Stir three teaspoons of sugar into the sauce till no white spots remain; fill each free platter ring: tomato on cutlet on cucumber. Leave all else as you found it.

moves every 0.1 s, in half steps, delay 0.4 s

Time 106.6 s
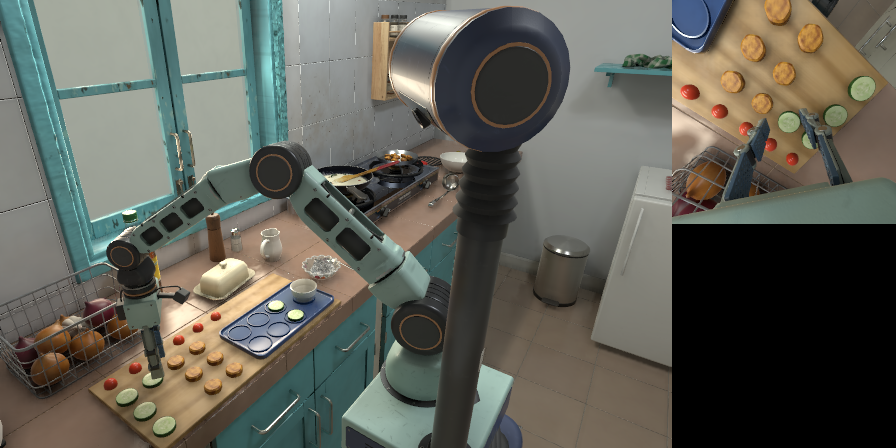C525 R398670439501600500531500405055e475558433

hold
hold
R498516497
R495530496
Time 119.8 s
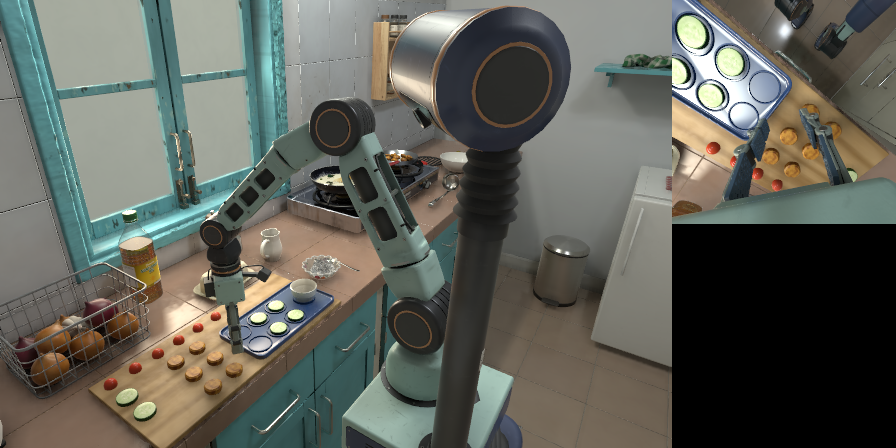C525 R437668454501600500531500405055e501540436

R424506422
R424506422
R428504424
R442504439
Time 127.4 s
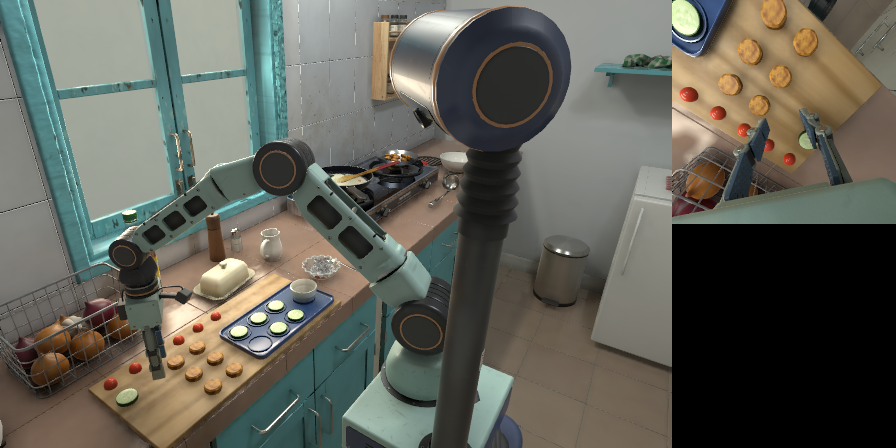C525 R398669436500600500531500405055e476556432

R494500495
hold
hold
hold
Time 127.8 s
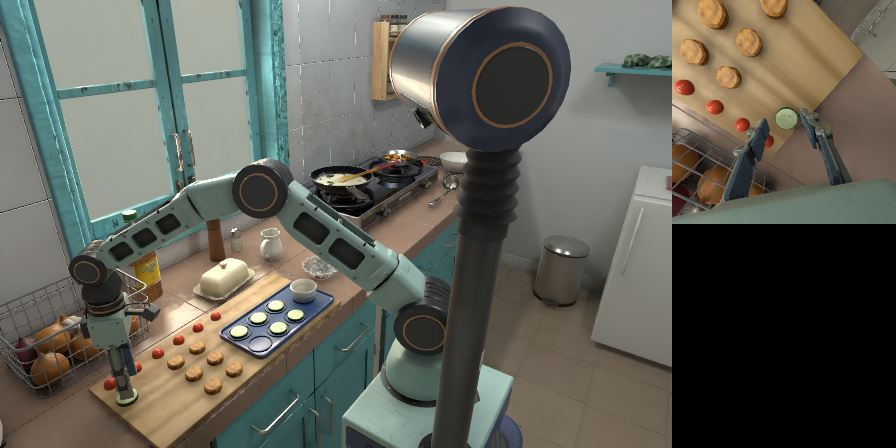C525 R388670425500600500531500405055e468564426

hold
R496514498
R493530498
R493534498
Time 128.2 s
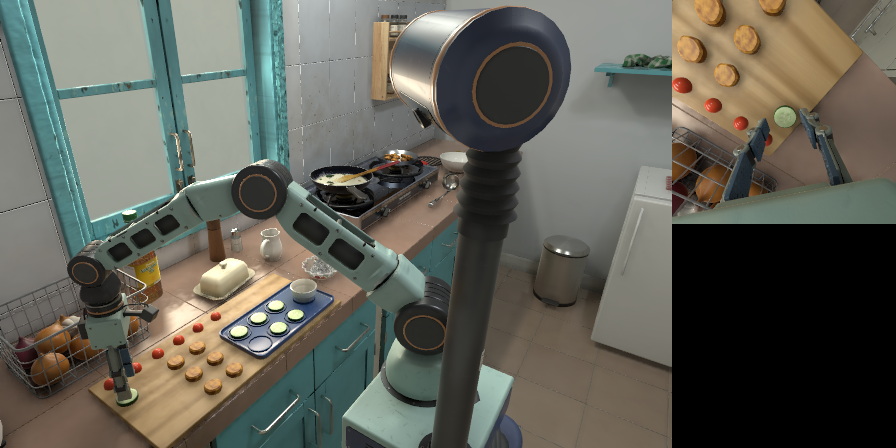C525 R387670425500600500531500405055e468565426

R497528500
R500516500
hold
hold
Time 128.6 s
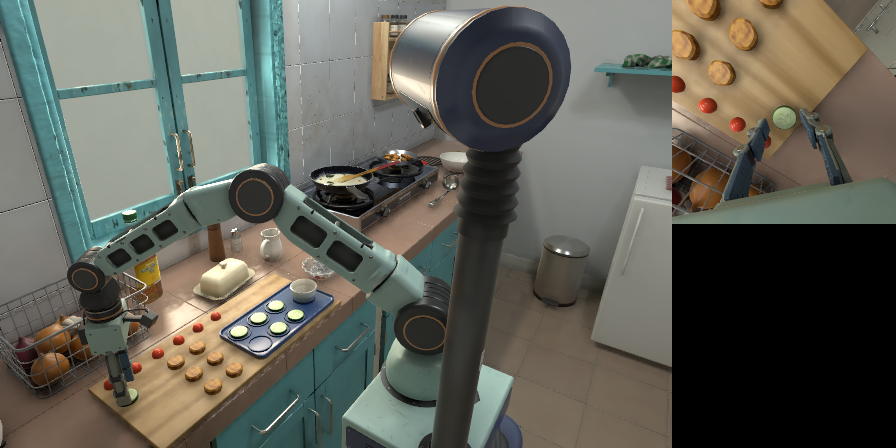C525 R386674424500600500531500405055e466566426

R500500500500500500488
hold
hold
hold
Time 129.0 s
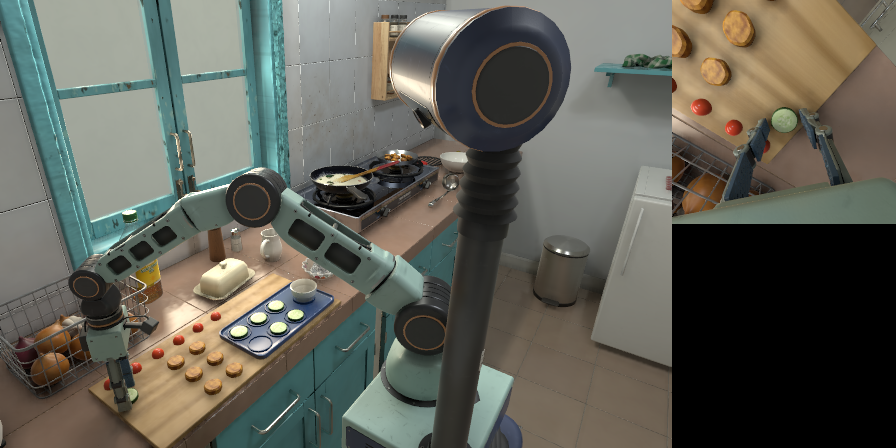C525 R386677424500600500531500405055e465568426

hold
hold
R502482499
R507464502
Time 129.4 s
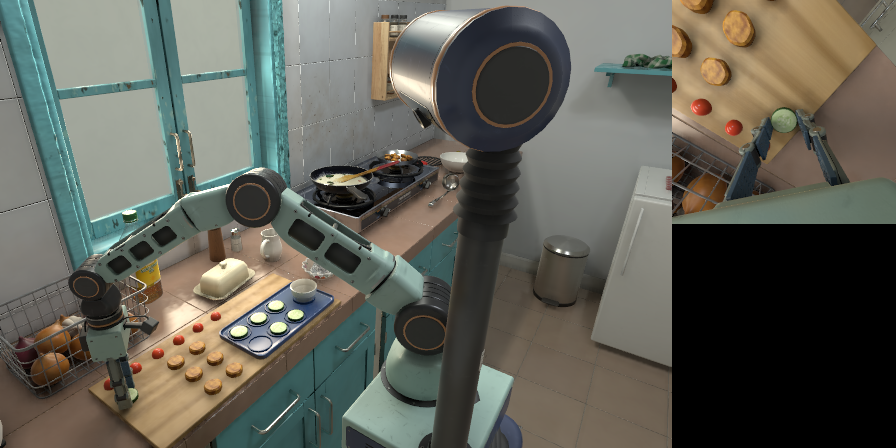C525 R386677424500600500531500405044e465568426

R529456516
R555464531
R574478542
R583492545
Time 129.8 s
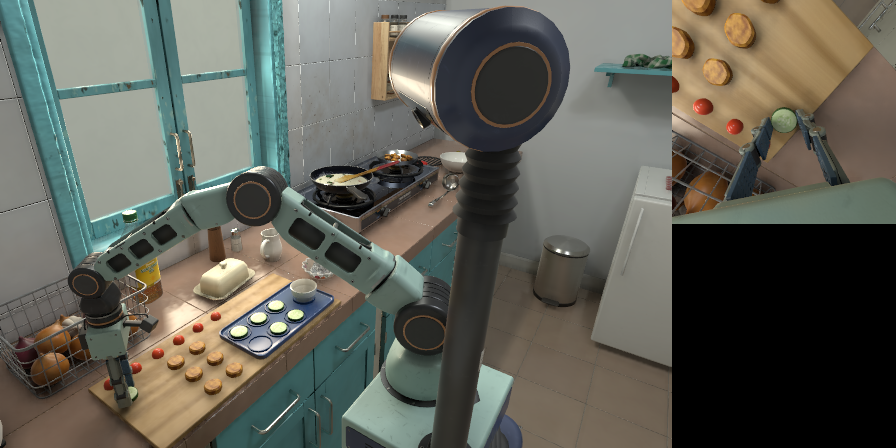C525 R387673424500600500531500405043e467566426

R587500547
R587500547
R586500548
R586500548
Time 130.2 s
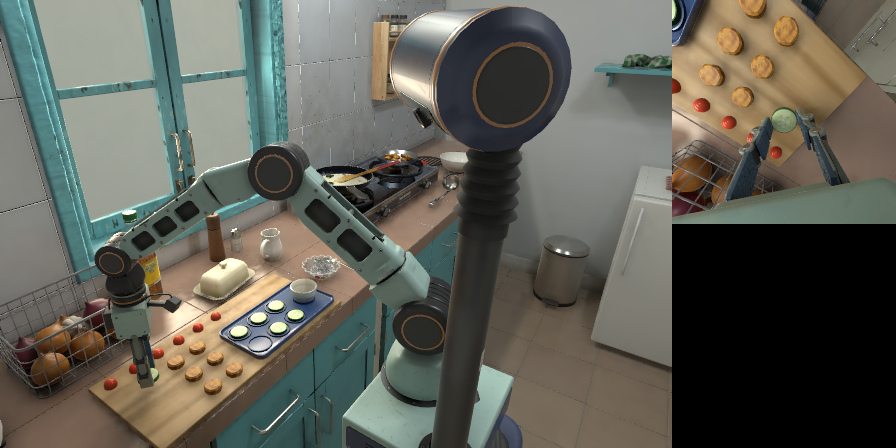C525 R399668432499600500531500405043e475557429

R589500549
R586500546
R586500546
R583500545
